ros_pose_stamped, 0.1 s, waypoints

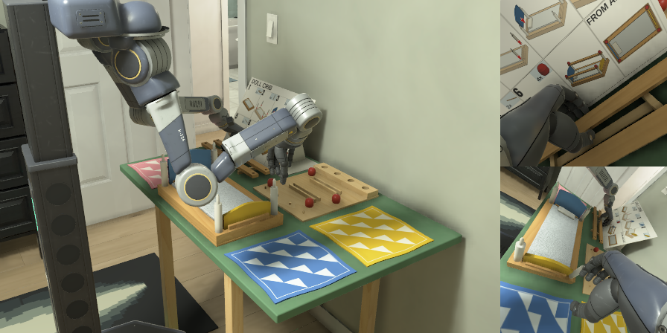R 423 -228 212, 0 0 -100, 17 99 0, 46, tips 15 16 124, 21 77 126, 4 77 125, -13 77 121, -28 80 109. L 602 367 30, 0 0 -100, -100 -5 0, 30, tips 14 -24 124, 21 -69 125, 4 -70 125, -12 -70 122, -28 -73 109. Base. Camera -229 -1321 783, 42 82 -40, 89 -46 0
right_pose: {position: {x: 0.4229, y: -0.2285, z: 0.2116}, orientation: {x: -0.086, y: -0.996, z: -0.001, w: 0.002}}
right_gripper: {position: 0.0460}
right_thumb: {thumb_x: 0.0147, thumb_y: 0.0162, thumb_z: 0.1240}
right_index: {index_x: 0.0211, index_y: 0.0774, index_z: 0.1256}
right_middle: {middle_x: 0.0044, middle_y: 0.0771, middle_z: 0.1255}
right_ring: {ring_x: -0.0130, ring_y: 0.0772, ring_z: 0.1214}
right_little: {little_x: -0.0277, little_y: 0.0796, little_z: 0.1095}
left_pose: {position: {x: 0.6017, y: 0.3667, z: 0.0297}, orientation: {x: 0.726, y: -0.688, z: -0.001, w: 0.002}}
left_gripper: {position: 0.0302}
left_thumb: {thumb_x: 0.0145, thumb_y: -0.0244, thumb_z: 0.1239}
left_index: {index_x: 0.0210, index_y: -0.0692, index_z: 0.1250}
left_middle: {middle_x: 0.0042, middle_y: -0.0700, middle_z: 0.1251}
left_ring: {ring_x: -0.0124, ring_y: -0.0703, ring_z: 0.1217}
left_little: {little_x: -0.0277, little_y: -0.0726, little_z: 0.1094}
base: {forward: 0.0000, left: 0.0000, turn_left: 0.000}

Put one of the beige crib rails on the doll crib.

right_pose: {position: {x: 0.4227, y: -0.2290, z: 0.2112}, orientation: {x: -0.083, y: -0.997, z: -0.002, w: 0.003}}
right_gripper: {position: 0.0462}
right_thumb: {thumb_x: 0.0148, thumb_y: 0.0159, thumb_z: 0.1240}
right_index: {index_x: 0.0210, index_y: 0.0775, index_z: 0.1256}
right_middle: {middle_x: 0.0044, middle_y: 0.0771, middle_z: 0.1254}
right_ring: {ring_x: -0.0130, ring_y: 0.0774, ring_z: 0.1214}
right_little: {little_x: -0.0277, little_y: 0.0795, little_z: 0.1087}
left_pose: {position: {x: 0.6014, y: 0.3665, z: 0.0277}, orientation: {x: 0.726, y: -0.688, z: -0.001, w: 0.002}}
left_gripper: {position: 0.0306}
left_thumb: {thumb_x: 0.0146, thumb_y: -0.0241, thumb_z: 0.1240}
left_index: {index_x: 0.0209, index_y: -0.0687, index_z: 0.1249}
left_ring: {ring_x: -0.0124, ring_y: -0.0701, ring_z: 0.1217}
left_little: {little_x: -0.0275, little_y: -0.0729, little_z: 0.1094}
base: {forward: 0.0000, left: 0.0001, turn_left: 0.000}
